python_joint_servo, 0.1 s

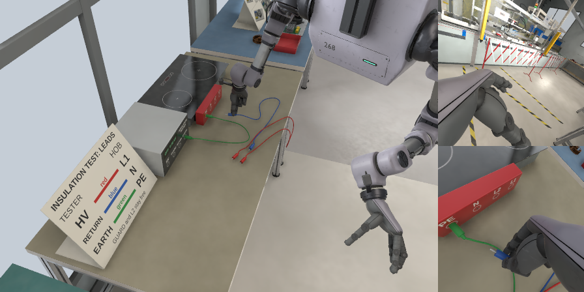R joints -58 36 81 29 -31 147, -61 -551 60, 39 25 -89, -70 -55 -46, 5, tips 14 29 125, 21 50 126, 5 48 126, -12 43 56, -28 40 51. L joints -30 2 136 134 67 -53, 361 309 331, 83 9 -55, 17 -98 9, 96, tips 15 12 123, 26 -105 124, 5 -106 125, -16 -106 122, -40 -102 103. Torso joints 762. Base. Camera 971 389 1158, -51 -52 -69, -71 71 0
right.servo_j([-1.019, 0.621, 1.418, 0.505, -0.534, 2.561])
right.gripper.move(0.005)
right.move_thumb(0.014, 0.029, 0.125)
right.move_index(0.021, 0.050, 0.126)
right.move_middle(0.005, 0.048, 0.126)
right.move_ring(-0.012, 0.043, 0.056)
right.move_little(-0.028, 0.040, 0.051)
left.servo_j([-0.530, 0.037, 2.382, 2.343, 1.174, -0.924])
left.gripper.move(0.096)
left.move_thumb(0.015, 0.012, 0.123)
left.move_index(0.026, -0.105, 0.124)
left.move_middle(0.005, -0.106, 0.125)
left.move_ring(-0.016, -0.106, 0.122)
left.move_little(-0.040, -0.102, 0.103)
torso.move(0.762)
base.move(0.000, 0.000, 0.000)

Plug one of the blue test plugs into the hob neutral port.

right.servo_j([-0.978, 0.651, 1.322, 0.718, -0.478, 2.497])
right.gripper.move(0.000)
right.move_thumb(0.018, 0.061, 0.113)
right.move_index(0.020, 0.033, 0.118)
right.move_middle(0.005, 0.034, 0.117)
right.move_ring(-0.012, 0.042, 0.056)
right.move_little(-0.027, 0.039, 0.052)
left.servo_j([-0.530, 0.038, 2.382, 2.342, 1.173, -0.923])
